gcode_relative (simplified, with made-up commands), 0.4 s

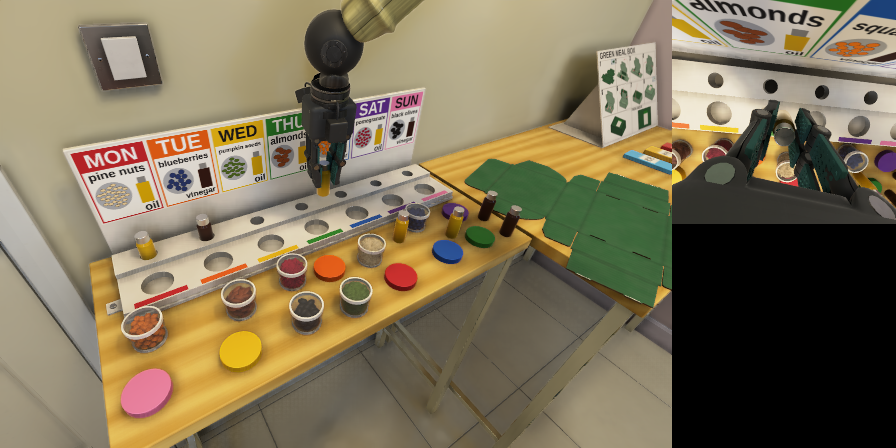R 793 -127 994, 11 -6 -99, -43 -90 0, 24. Base. Camera 389 300 1328, 51 -60 -62, -73 -68 5

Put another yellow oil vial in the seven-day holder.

G91 G1 X42.6 Y11.8 Z-32.9 A0.0 B-0.1 C3.7 S19.5
